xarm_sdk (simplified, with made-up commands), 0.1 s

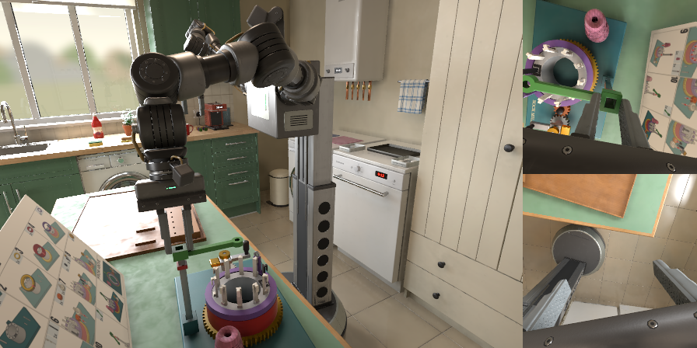R 371 -228 347, 0 0 -100, 50 -87 0, 110. L 531 676 206, 0 17 -98, 100 0 0, 25. Base. Camera 540 1170 482, -31 -90 -31, -94 34 -4
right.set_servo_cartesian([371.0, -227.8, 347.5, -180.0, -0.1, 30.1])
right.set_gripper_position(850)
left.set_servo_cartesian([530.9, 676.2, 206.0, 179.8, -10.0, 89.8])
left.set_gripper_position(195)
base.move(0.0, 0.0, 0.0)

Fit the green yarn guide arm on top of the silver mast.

right.set_servo_cartesian([371.2, -227.9, 347.4, -180.0, -0.1, 30.1])
left.set_servo_cartesian([531.1, 676.3, 200.7, 179.8, -10.0, 89.7])
left.set_gripper_position(0)
base.move(-0.1, 0.0, 0.0)
